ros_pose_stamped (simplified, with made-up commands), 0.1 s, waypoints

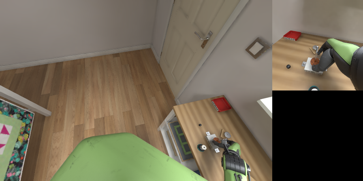R 425 -357 71, 36 25 -90, 58 -81 0, 31, tips 15 15 125, 15 79 125, 6 44 74, -10 40 66. Base. Camera 109 34 789, 44 26 -86, 51 -86 0
pose: {position: {x: 0.4251, y: -0.3571, z: 0.0706}, orientation: {x: -0.928, y: -0.298, z: -0.214, w: 0.068}}
gripper: {position: 0.0309}
thumb: {thumb_x: 0.0146, thumb_y: 0.0152, thumb_z: 0.1245}
index: {index_x: 0.0151, index_y: 0.0786, index_z: 0.1254}
middle: {middle_x: 0.0061, middle_y: 0.0436, middle_z: 0.0741}
ring: {ring_x: -0.0099, ring_y: 0.0398, ring_z: 0.0656}
base: {forward: 0.0000, left: 0.0000, turn_left: 0.000}

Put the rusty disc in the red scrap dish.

pose: {position: {x: 0.4267, y: -0.3533, z: 0.0546}, orientation: {x: -0.925, y: -0.308, z: -0.212, w: 0.070}}
thumb: {thumb_x: 0.0148, thumb_y: 0.0159, thumb_z: 0.1246}
index: {index_x: 0.0151, index_y: 0.0778, index_z: 0.1254}
middle: {middle_x: 0.0061, middle_y: 0.0432, middle_z: 0.0729}
ring: {ring_x: -0.0099, ring_y: 0.0399, ring_z: 0.0654}
base: {forward: -0.0003, left: 0.0000, turn_left: 0.000}
